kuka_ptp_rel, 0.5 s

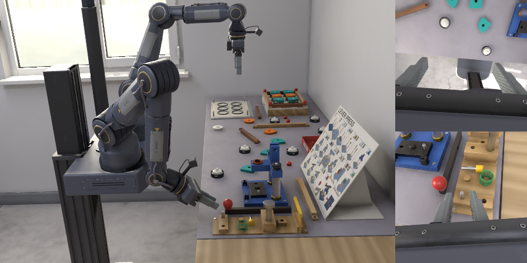R joints 33 42 -18 138 -51 -57 -14, 381 -301 82, 76 20 -62, 25 -97 0, 28. L joints -12 23 0 70 -20 91 12, 496 218 411, 0 0 -100, 0 -100 0, 110. Torso joints 578. Base. Camera 406 -1514 772, -5 94 -34, 100 3 -5

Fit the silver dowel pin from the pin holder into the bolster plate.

R: PTP_REL {A1 -1.23, A2 4.49, A3 1.57, A4 -3.40, A5 3.62, A6 -0.30, A7 -0.72}
